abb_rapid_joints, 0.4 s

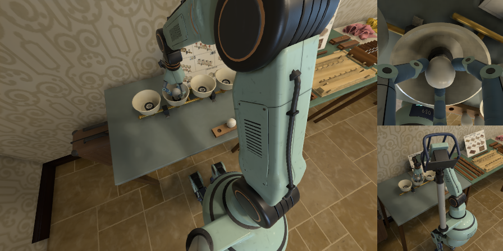R joints -9 19 94 -1 56 106, 480 75 138, 0 1 -100, -12 -99 -1, 37, tips 0 -27 145, 23 14 145, -23 13 146. Torso joints 196. Base. Head -22 62. Camera 35 186 626, 44 -18 -88, -38 -93 0
MoveAbsJ [-8.6,18.9,94.4,-1.3,56.5,106.1], vmax, fine, tool0;
g_MoveTo 37.4;
Set_thumb [0.0,-26.6,145.4];
Set_index [23.3,13.7,145.4];
Set_middle [-23.2,12.8,145.8];
Set_torso [195.9];
Set_base [0.0,0.0,0.0];
Set_head [-22.0,61.9];

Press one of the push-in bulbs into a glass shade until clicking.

MoveAbsJ [-8.6,18.6,94.2,-1.4,57.3,106.3], vmax, fine, tool0;
g_MoveTo 22.8;
Set_thumb [0.0,-8.7,138.0];
Set_index [1.3,1.0,134.4];
Set_middle [-0.9,-0.3,134.0];
Set_base [0.1,-0.1,0.0];
